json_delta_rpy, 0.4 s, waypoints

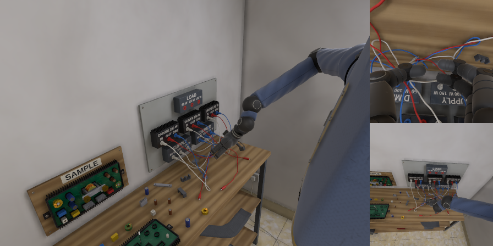R 659 -362 103, 59 -2 -80, 2 100 -1, 20, tips 0 -22 158, 15 21 160, -15 21 160. Base. Camera 113 538 750, 60 -70 -40, -77 -63 -6

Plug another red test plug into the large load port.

{"arm": {"position": {"x": 10.3, "y": -1.7, "z": -5.1}, "rotation": {"roll": 3.1, "pitch": 1.4, "yaw": -1.9}, "thumb": {"thumb_x": 0.0, "thumb_y": 0.3, "thumb_z": -0.6}, "index": {"index_x": 0.0, "index_y": 0.4, "index_z": 0.2}, "middle": {"middle_x": 0.0, "middle_y": 0.3, "middle_z": 0.2}}, "base": {"forward": 0.1, "left": 0.0, "turn_left": 0.0}}
